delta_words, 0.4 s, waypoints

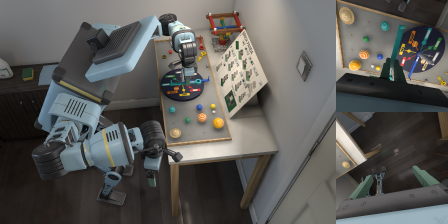R -67 978 539, 0 100 0, -18 0 -98, 110. L 72 1120 1116, 0 100 -1, -10 1 99, 11. Base. Camera 1299, -2 77 63, 100 3 0

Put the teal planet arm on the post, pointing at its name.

R right 0 tipaway 0 L left 76 down 24 away 134 tipleft 1 close 4 B500500500
